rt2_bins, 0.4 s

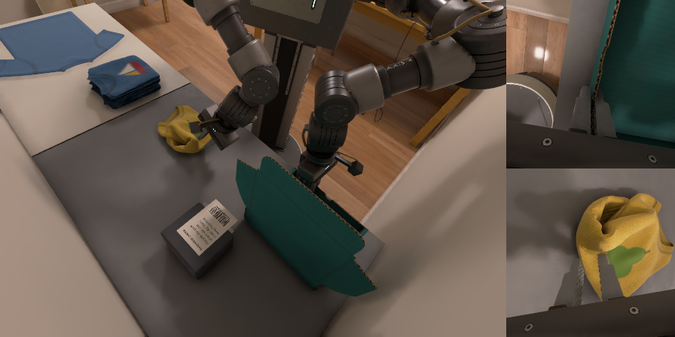R 488 -86 43, -4 -49 -87, -37 -80 47, 20. L 513 250 42, 8 16 -98, 91 -42 0, 3. Base. Camera 916 169 625, -56 -13 -82, -36 93 10

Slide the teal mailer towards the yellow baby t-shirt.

0 132 136 141 148 119 126 198 128 128 128 128 128 128 245 128 128 128
